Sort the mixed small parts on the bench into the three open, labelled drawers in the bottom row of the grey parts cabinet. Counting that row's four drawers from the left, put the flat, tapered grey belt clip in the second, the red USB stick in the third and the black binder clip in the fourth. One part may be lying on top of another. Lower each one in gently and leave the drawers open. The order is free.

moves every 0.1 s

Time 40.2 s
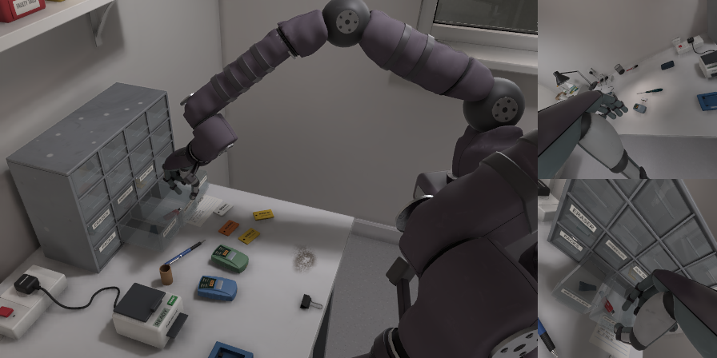C537 R450686482502598518409494541011t515522639i515561640m507535579r491532570l478531562e540575482 L515628306500600500598500518114t515524637i521391641m504391641r487390636l472389618e615531344

R540499465503475500500
R541499465503475500500
R541499466503475500500
R541499466503475500500
R541499467503475500500
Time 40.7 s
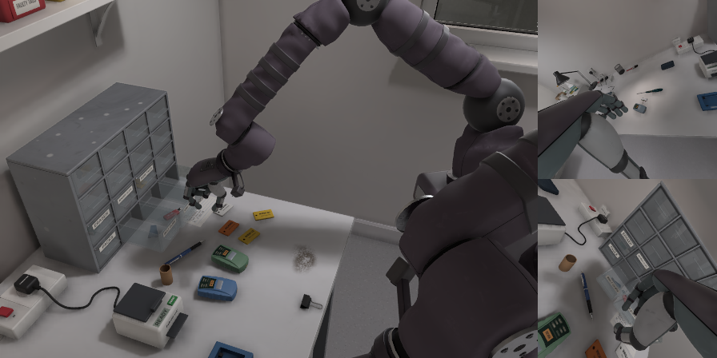C537 R465686468494597522401492507011t515522639i515561640m507535579r491532570l478531562e546563477 L515628306500600500598500518114t515524637i521391641m504391641r487390636l472389618e615531344

R541500466503475500500
R540500466503475500500
R539500467503475500500
R539500467503475500500
R538500469503475500500
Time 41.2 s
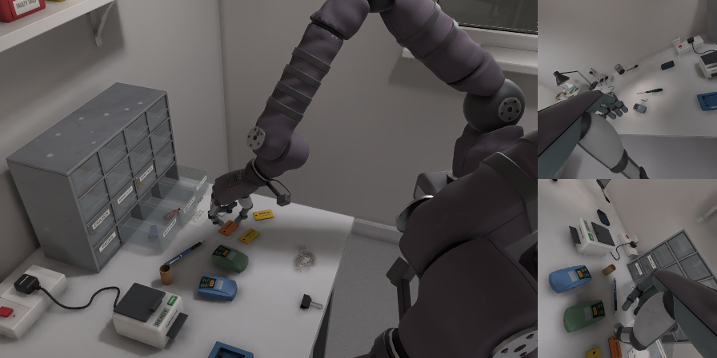C537 R480686455486596523404493473011t515522639i515561640m507535579r491532570l478531562e551556476 L515628306500600500598500518114t515524637i521391641m504391641r487390636l472389618e615531344

R537501470503475500500
R537502470503475500500
R539503468503475500500
R541504466503476500500
R542505465503476501500e500500505
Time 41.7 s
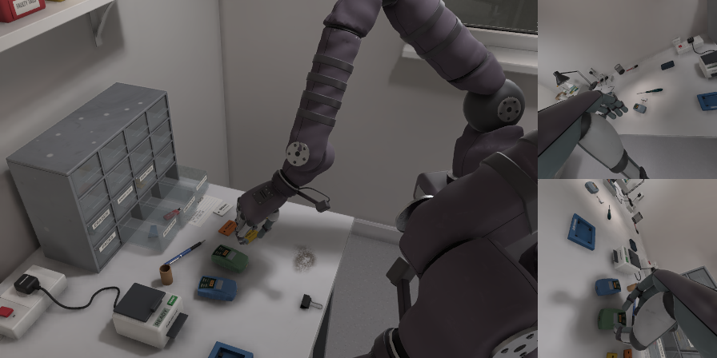C537 R494687442479595521419495442011t515522639i515561640m507535579r491532570l478531562e554554478 L515628306500600500598500518114t515524637i521391641m504391641r487390636l472389618e615531344

R541506466503475501500e498502503
R540507467502475500500e497503502
R540507467502475500500e497503498
R540507468503475500500e496504496
R539507469503475500500e495504494
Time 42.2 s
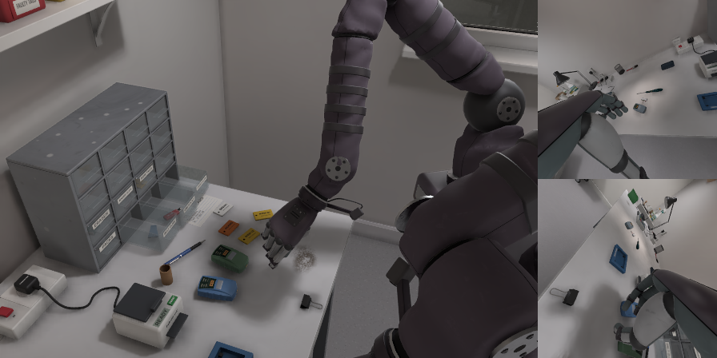C537 R510690429472594516443497418011t515522639i515561640m507535579r491532570l478531562e553554478 L515628306500600500598500518114t515524637i521391641m504391641r487390636l472389618e615531344

R537508470503475500500e495505493
R533511473502477500500e492508492
R529515477502480500500e488513491
R523520482501486500500
R515526488501492500500
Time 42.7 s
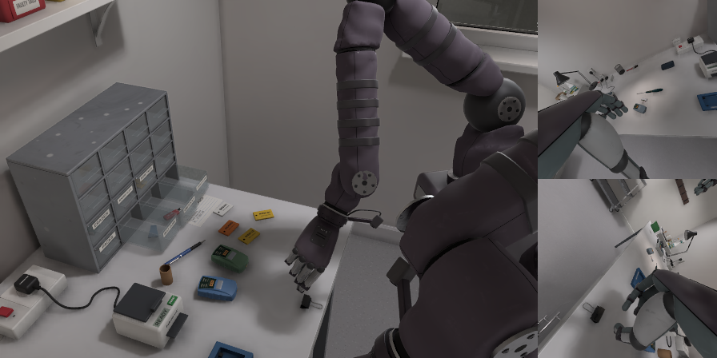C537 R521695419468594511468500405011t515522639i515561640m507535579r491532570l478531562e549558474 L515628306500600500598500518114t515524637i521391641m504391641r487390636l472389618e615531344

R509525494
hold
hold
R501502500
hold
